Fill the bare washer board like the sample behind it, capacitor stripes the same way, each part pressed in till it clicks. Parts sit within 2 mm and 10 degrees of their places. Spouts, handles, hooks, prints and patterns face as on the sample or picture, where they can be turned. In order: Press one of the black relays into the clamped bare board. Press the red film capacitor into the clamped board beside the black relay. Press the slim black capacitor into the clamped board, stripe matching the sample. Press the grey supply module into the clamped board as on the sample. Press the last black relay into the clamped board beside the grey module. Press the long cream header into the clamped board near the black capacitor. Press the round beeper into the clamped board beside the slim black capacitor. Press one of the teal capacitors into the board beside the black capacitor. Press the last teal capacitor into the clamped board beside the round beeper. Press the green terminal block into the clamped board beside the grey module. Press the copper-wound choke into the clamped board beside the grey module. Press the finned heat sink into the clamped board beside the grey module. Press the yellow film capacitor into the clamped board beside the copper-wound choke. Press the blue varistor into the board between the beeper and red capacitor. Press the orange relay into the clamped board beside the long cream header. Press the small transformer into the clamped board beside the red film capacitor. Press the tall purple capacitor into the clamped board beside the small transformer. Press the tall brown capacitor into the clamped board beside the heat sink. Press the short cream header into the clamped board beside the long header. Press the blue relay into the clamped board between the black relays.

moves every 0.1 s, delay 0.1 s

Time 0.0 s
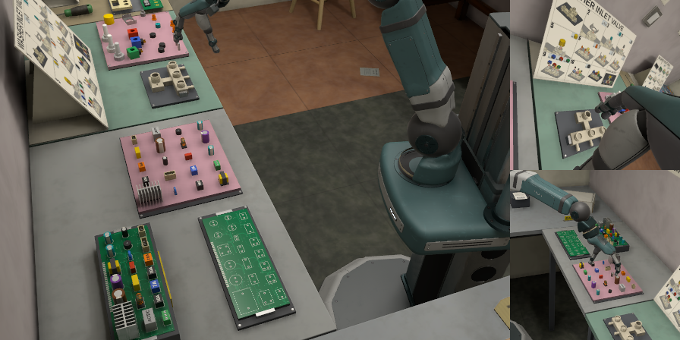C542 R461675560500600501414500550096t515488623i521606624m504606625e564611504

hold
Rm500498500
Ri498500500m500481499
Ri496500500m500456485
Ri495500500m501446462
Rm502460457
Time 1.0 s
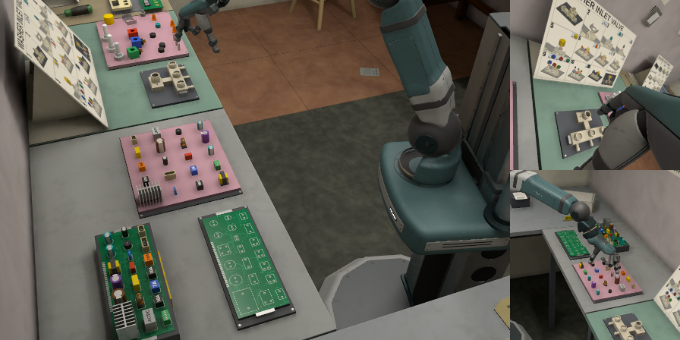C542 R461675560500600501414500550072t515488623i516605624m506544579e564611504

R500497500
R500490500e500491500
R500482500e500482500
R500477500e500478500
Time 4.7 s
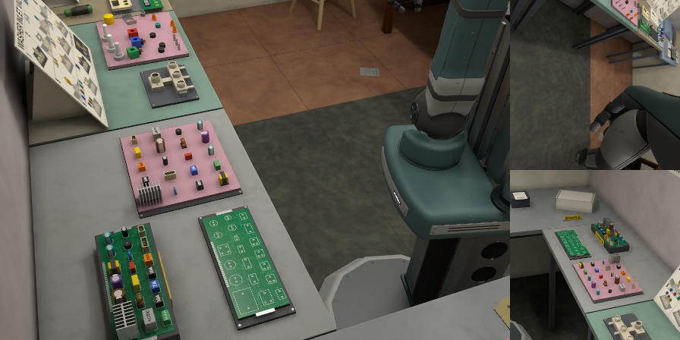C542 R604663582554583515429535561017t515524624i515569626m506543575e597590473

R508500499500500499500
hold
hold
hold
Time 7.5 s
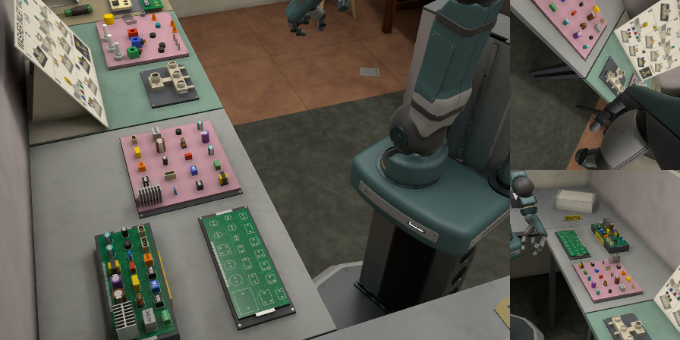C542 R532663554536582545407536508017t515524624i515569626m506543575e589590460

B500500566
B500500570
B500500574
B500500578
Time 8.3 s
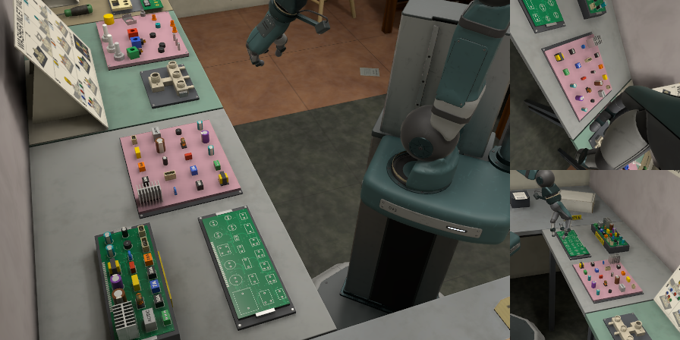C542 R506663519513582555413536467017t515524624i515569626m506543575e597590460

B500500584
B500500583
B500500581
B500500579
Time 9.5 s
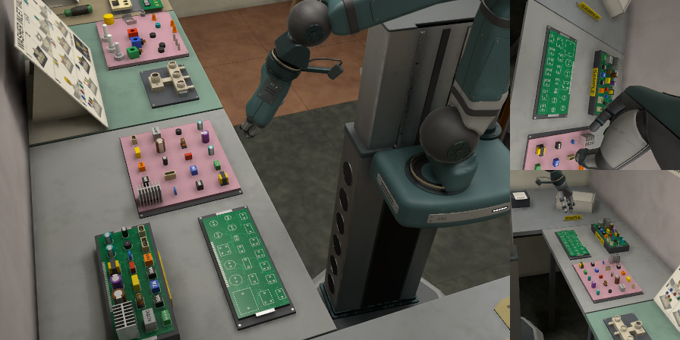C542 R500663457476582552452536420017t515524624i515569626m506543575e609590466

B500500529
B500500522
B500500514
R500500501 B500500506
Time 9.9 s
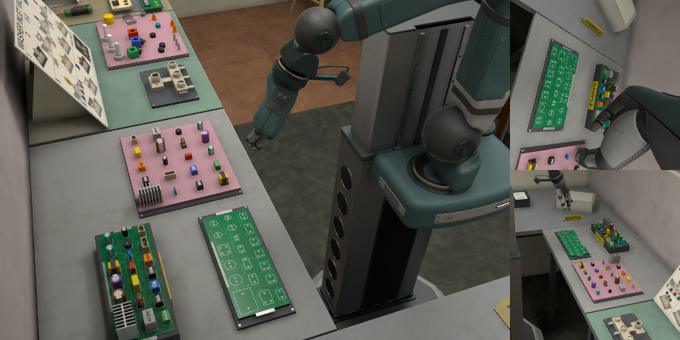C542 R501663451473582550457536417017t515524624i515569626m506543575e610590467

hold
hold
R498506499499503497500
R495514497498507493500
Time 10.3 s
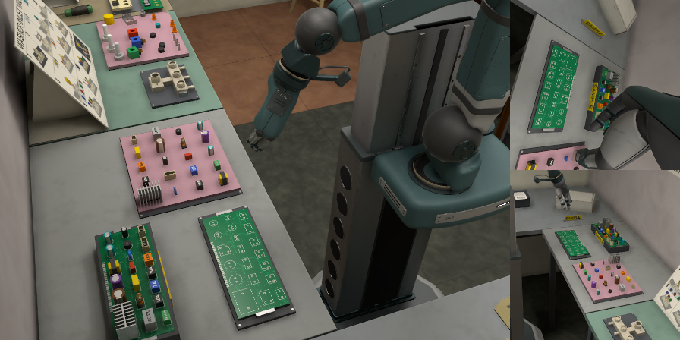C542 R501663450473582550457536417017t515524624i515569626m506543575e610590467

R490524495496513487500
R488532493496518483500
R486538491497521481500
R485542491498523480500
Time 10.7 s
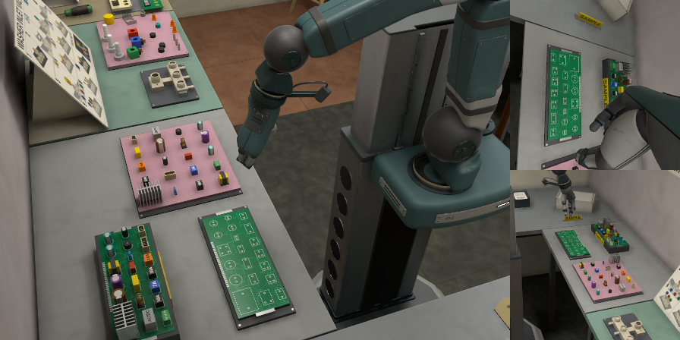C542 R498677448507588548447544428017t515524624i515569626m506543575e589590463

R485543491499524480500
R485543491501524481500
R487541491503523482500
R488537493504521484500
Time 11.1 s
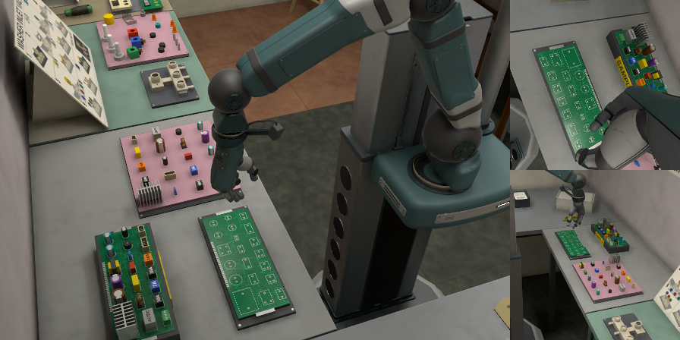C542 R494693444544581540440559446017t515524624i515569626m506543575e568595458

R491528495504516488500
R494519497503510493500
R498509498501505497500
hold
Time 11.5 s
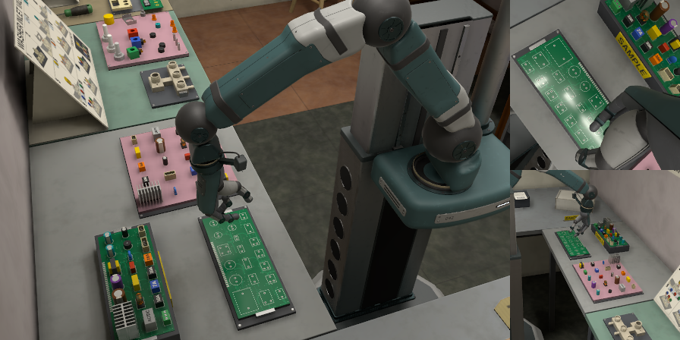C542 R491704441564570533441571462017t515524624i515569626m506543575e550605455

hold
hold
R501500499500503504500
R503501497499508509500
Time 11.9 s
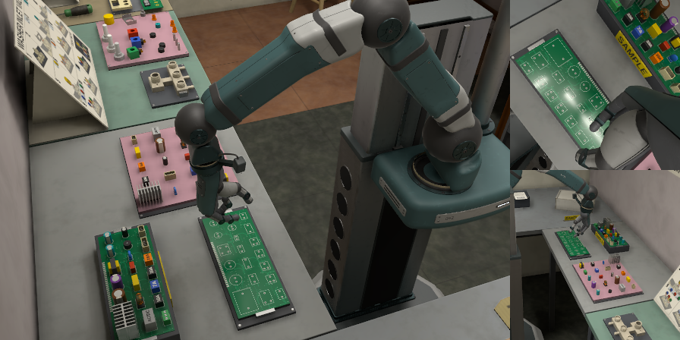C542 R491704441564570532440571463017t515524624i515569626m506543575e550605455

R506501495498514515500
R508501493496518519500
R510501492494521522500
R511502491491522524500
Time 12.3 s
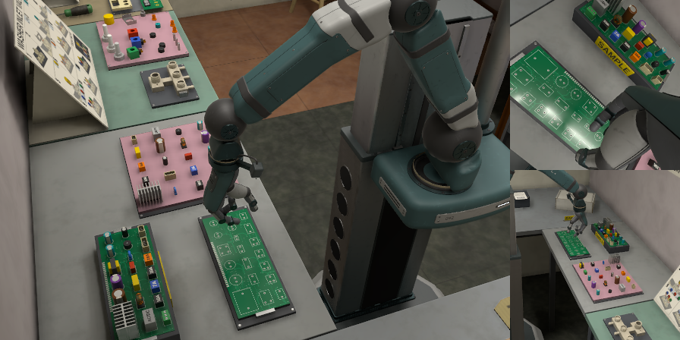C542 R493705438551585516419553476017t515524624i515569626m506543575e560599456

R511503491488522524500
R511503491486522523500
R511504492485520521500
R510504493484517519500
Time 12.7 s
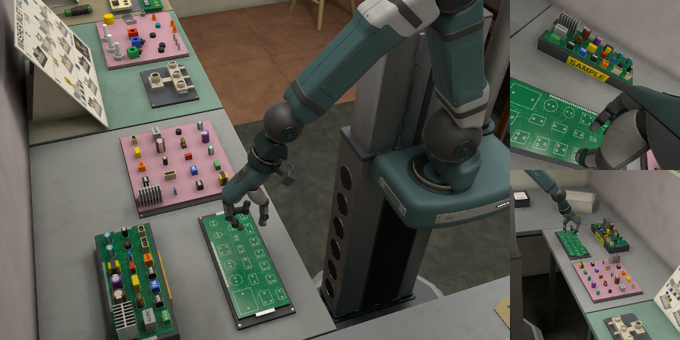C542 R497707433515597483401516503017t515524624i515569626m506543575e580591460

R507503494487512514500
R505502495491508509500
R502501497495504505500
hold
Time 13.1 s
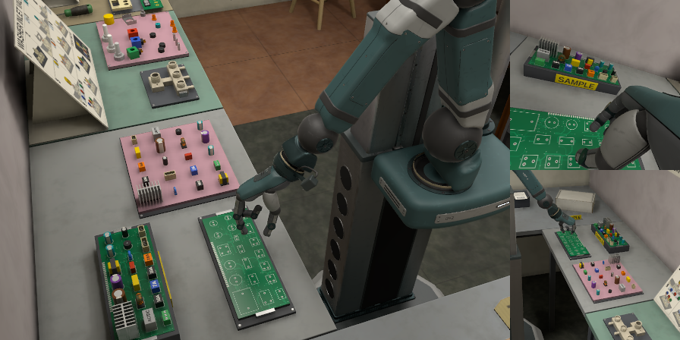C542 R499708431498595469401502515017t515524624i515569626m506543575e583591461

hold
R495501493501497500500t500501500i500499500
R489501484502494500500t501510498i501490498m500500498
R480500472503491500500t500502500i500498500m500500499
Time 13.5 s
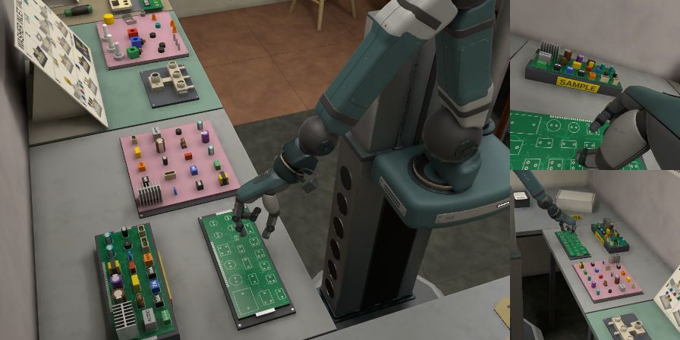C542 R497708428497595469401501512016t515525624i515569625m506543575e582591460

R474500462504488500500t501513497i502488497m500500498
R469500455504487501500t500497501i500503501m500500501
R467499450504486501500i499504501
R466499448505486501500
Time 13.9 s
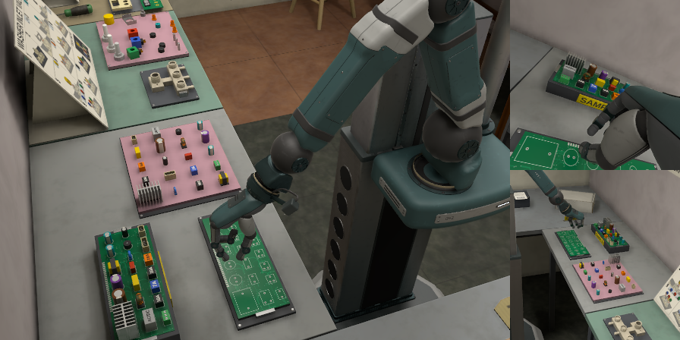C542 R484708409503597476400501492010t515529624i516564625m506543574e569596452

R466500448505486501500
R469500451504488502500
R473499456503490502500
R479499467502492502500
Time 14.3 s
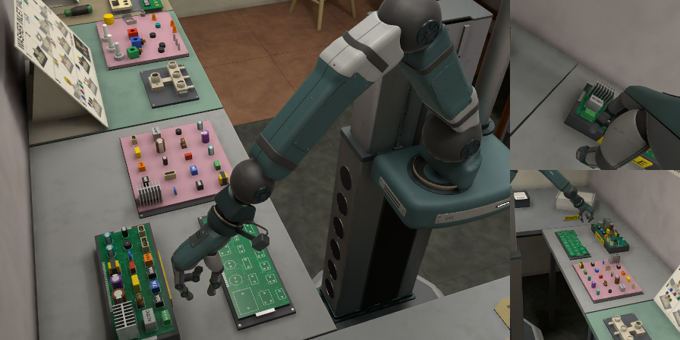C542 R472708391505598483403501476013t515527624i515566626m506543574e559602444

R486499478502495501500
R493499489
R499500496500499501500
hold
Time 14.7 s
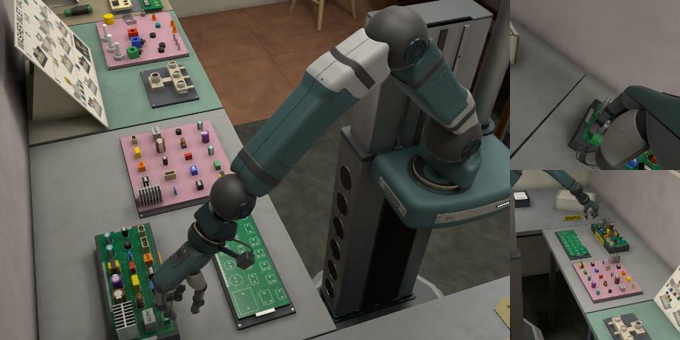C542 R467708383505599485405500469013t515527624i515566626m506543574e554607439

hold
R499499501
B495500501
B487500501
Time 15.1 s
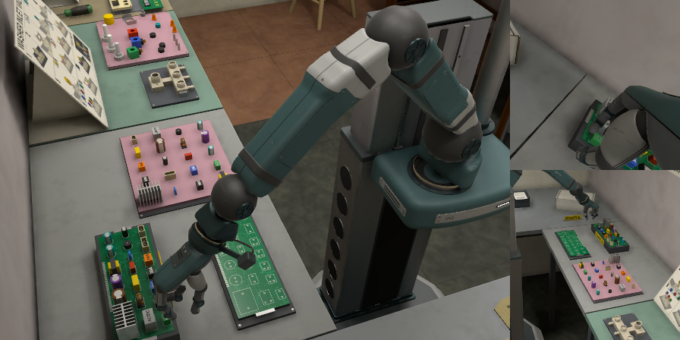C542 R467708384505599486405500469013t515527624i515566626m506543574e554606440

R500500501 B477500500
B468500500
B460500500
B452500501
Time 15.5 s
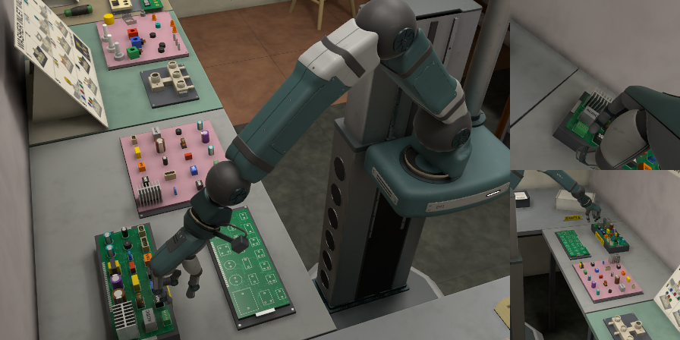C542 R463708396505599485405500469013t515527624i515566626m506543574e549606452

B446500501
B440500501
B436500500
B433500500
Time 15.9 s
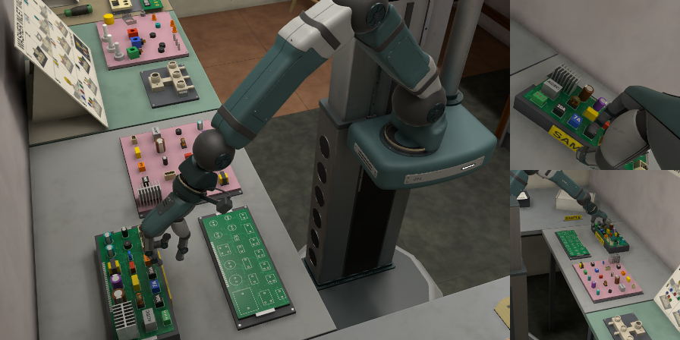C542 R455708420505599485405500469013t515527624i515566626m506543574e541606476

B431500500
B430500501
B431500501
B434500501
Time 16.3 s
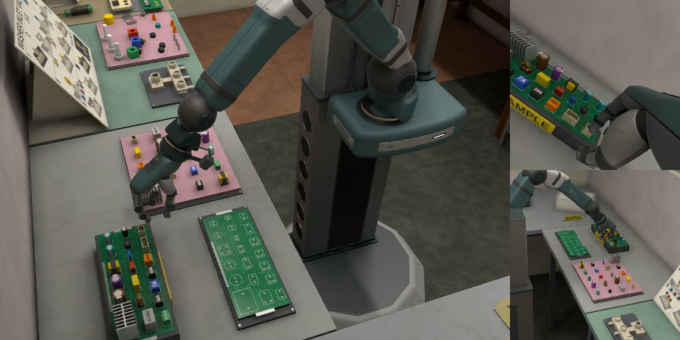C542 R445708449505599485405500469013t515527624i515566626m506543574e532606505

B438500500
B442500500
B448500500
B455500501
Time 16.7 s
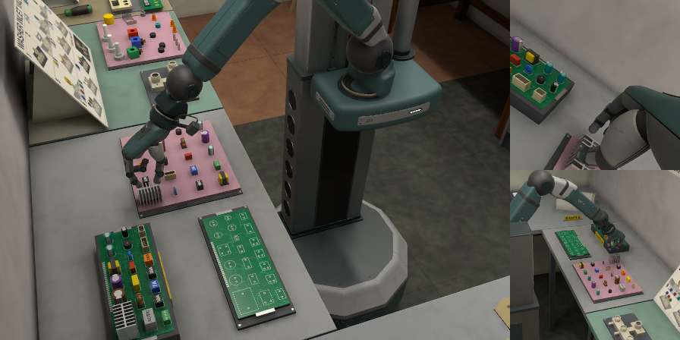C542 R438708470505599485405500469013t515527624i515566626m506543574e525606523

B462500501
B470500500
B480500500
B490500500
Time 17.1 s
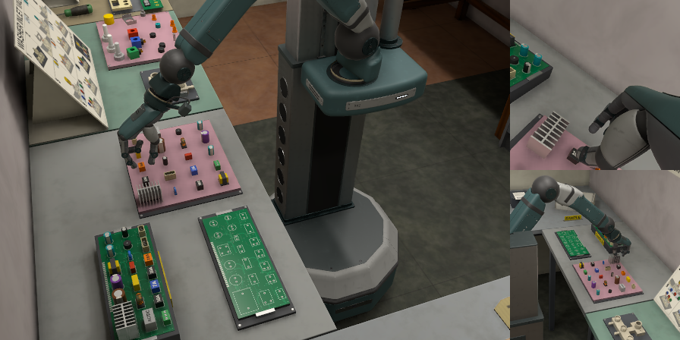C542 R433708484505599485405500469013t515527624i515566626m506543574e520606539

hold
hold
hold
hold
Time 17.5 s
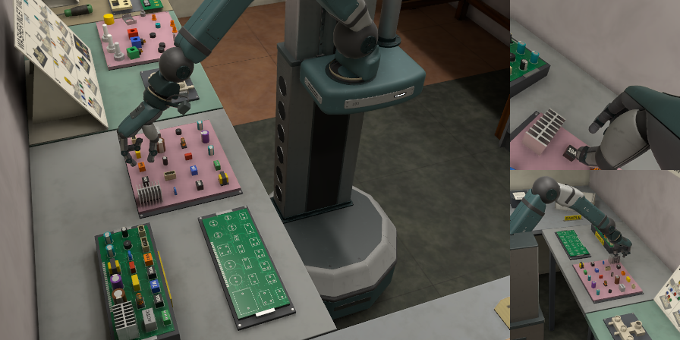C542 R433708485505599485405500469013t515527624i515566626m506543574e519606542

R500508500
R501517499501499500500
R501525499
R500528500
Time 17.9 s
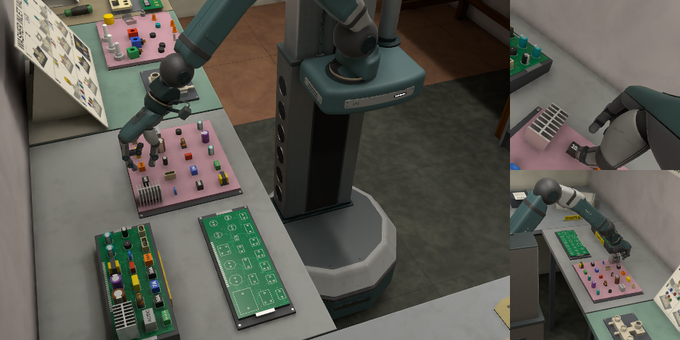C542 R433713485505599486405500468013t515527624i515566626m506543574e518608541

R500524500
R500516500t500506500i500494500
R501509500
R501505500i501494500
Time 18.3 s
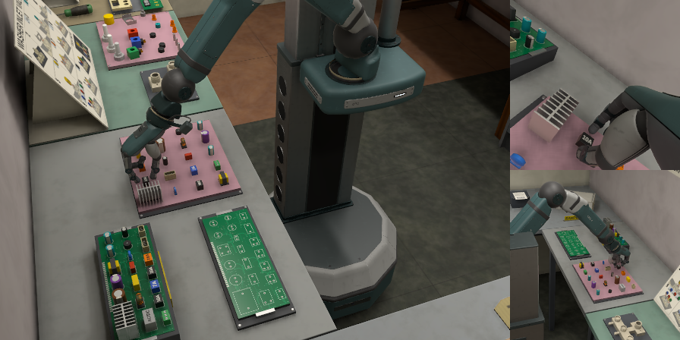C542 R433722485505599486405500468007t515531624i515562626m506543574e513612538

R500502500t500504500i501494500
Rt500504500i501494500
Rt500503499i500496499
Rt500507498i501493497m500500497
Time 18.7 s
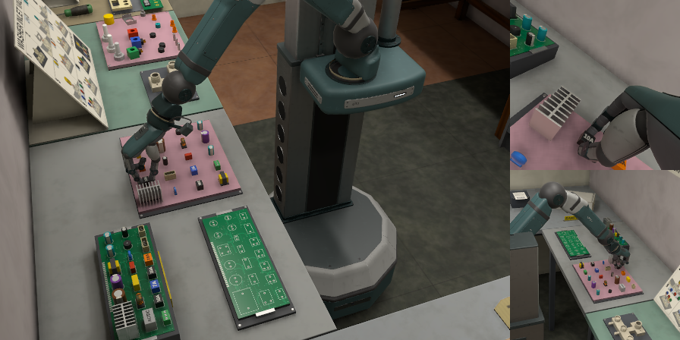C542 R433723485505599486405500468004t515532625i516559627m506543574e513612538

Rt501511496i502489495
Rt501511496m500500497
R500498500t501512496i502488496m500500497
R500490500m500500497
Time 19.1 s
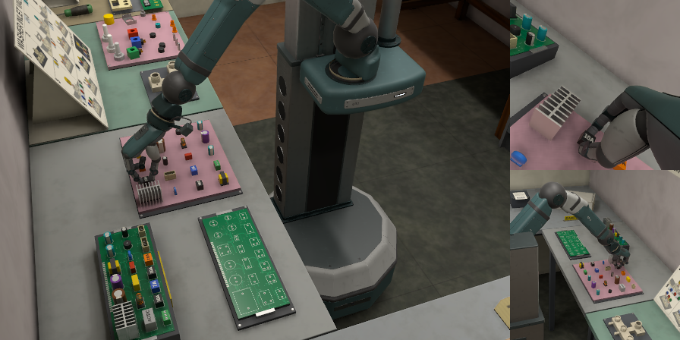C542 R433723485505599486405500468003t516533624i516559625m506544571e513612538

R501479500m500500497
R505465501
R513456502499500500500m500500497
R533465504498501499500
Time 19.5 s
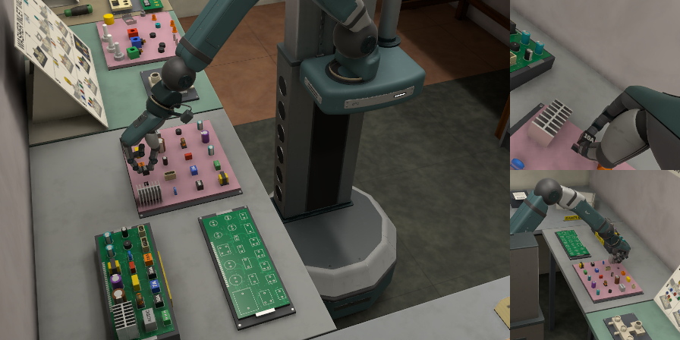C542 R434712486505599486405500468003t516533624i516558625m506544568e517608540

R552482506496502498500m500500497
R562496507496502497500
R564502507496501497500m500501497
R562505507496500497500
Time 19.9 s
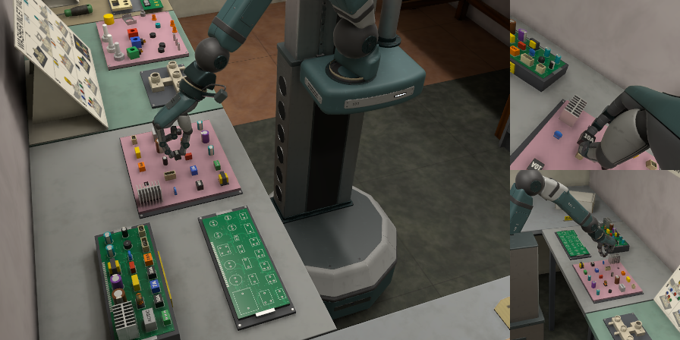C542 R460705489507598479405501470003t516533624i516558625m507544564e537596549

R556506506497500497500
R543505504498500497500
R529503502499499498500
R515502500
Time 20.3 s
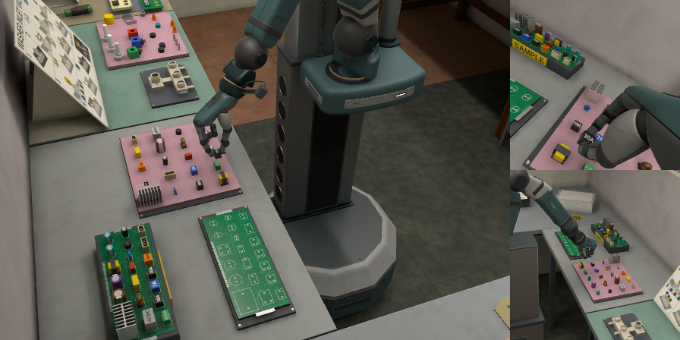C542 R478707491510596475405502469003t516533624i516558625m507545563e547592554

R506501499500500499500
hold
hold
R500500499
hold
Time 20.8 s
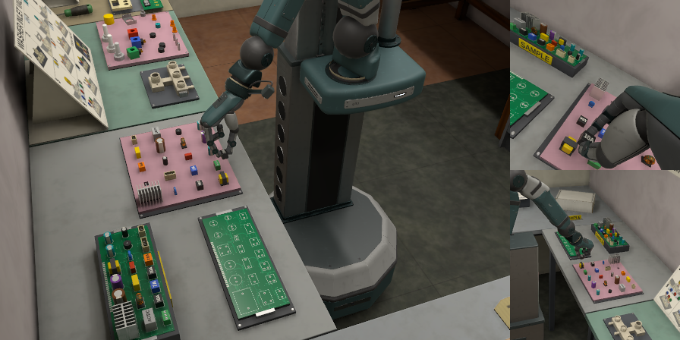C542 R480707491511596475405503469003t516533624i516558625m507545563e547592554

R500500499
R500500499
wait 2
B503500500
B512500500
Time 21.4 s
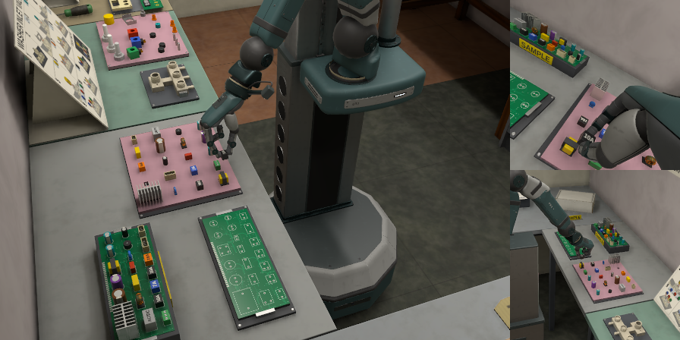C542 R480707491511596475405503469003t516533624i516558625m507545563e547592554

R500500499 B525500500
B537500499
B548500499
B556500499
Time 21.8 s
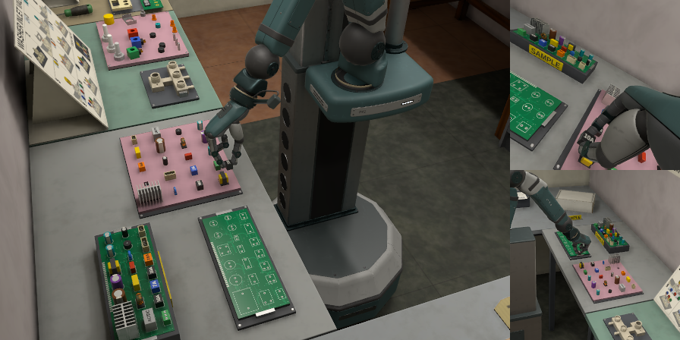C542 R483707480511596475405503469003t516533624i516558625m507545563e550592545

B561500499
B563500498
B563500498
B560500499
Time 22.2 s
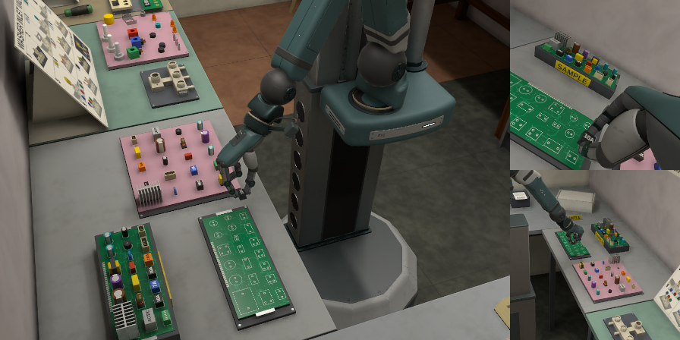C542 R492707455511596475405503469003t516533624i516558625m507545563e558592521

B554500499
B545500499
B534500499
B521500499
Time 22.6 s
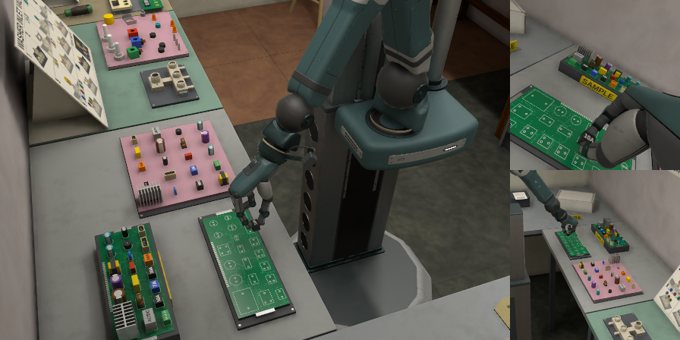C542 R499707432511596475405503470003t516533624i516558625m507545563e566592495

B509500500
Rt502512497
hold
hold
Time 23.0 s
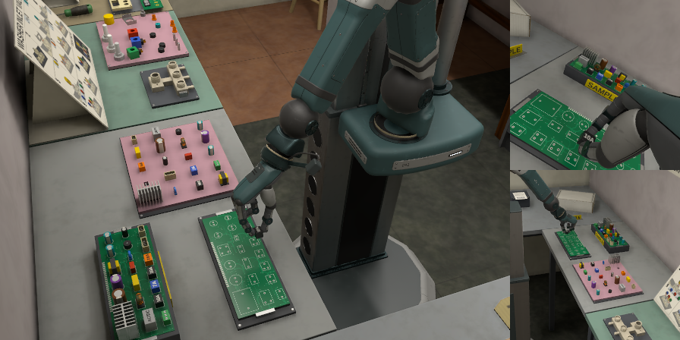C542 R499707431511596475405503470003t516533624i516558625m507545563e567592493

hold
hold
R501508501501499500500
R501517501502498500500
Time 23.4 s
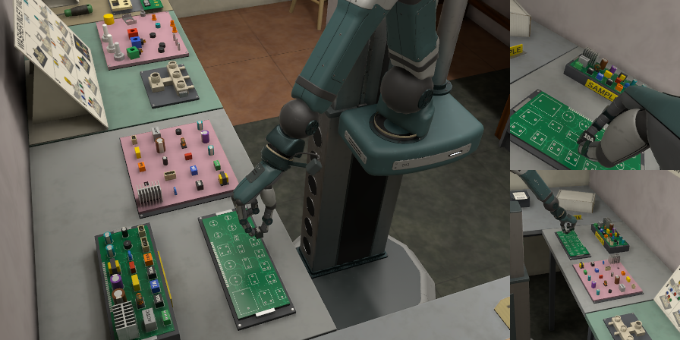C542 R500707431511596475405503470003t516534624i516559625m507545563e567592493

R501525501502498500500
R500529501
R500523501
R500514500
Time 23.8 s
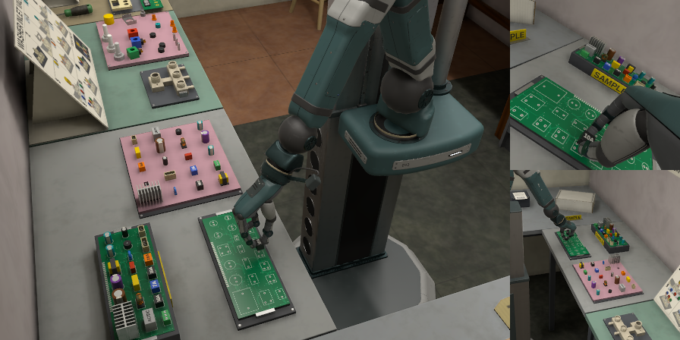C542 R500719431512597478405504468003t516534624i516559625m507545563e559595487

R501507500
R500504500
R500503500
R500502500
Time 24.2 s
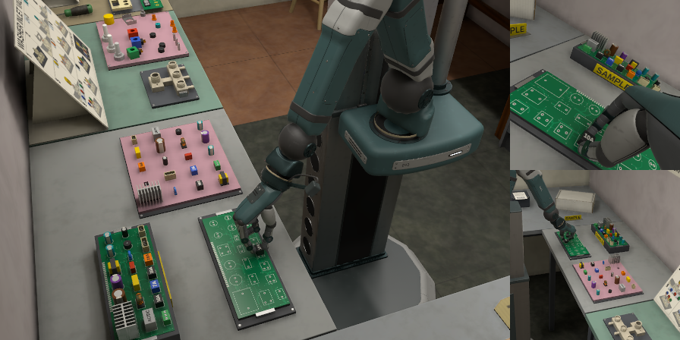C542 R500721431512597478405504468003t516534624i516559625m507545563e558596485

R501501500499500501500
R501501500498500502500
R501501500498500502500
R501501500498501502500
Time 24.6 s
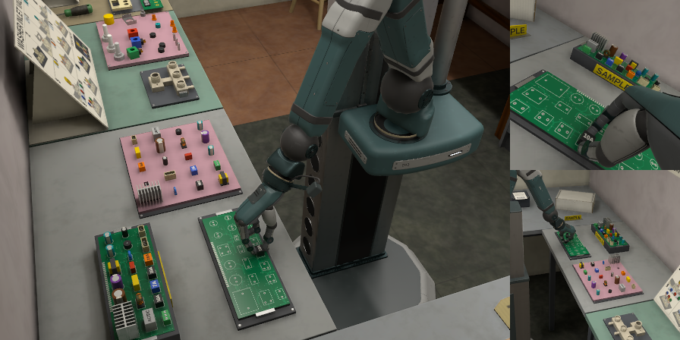C542 R500722431510597476405502468003t516533624i516558625m507545563e557596485

hold
hold
R500501499500500500500
hold
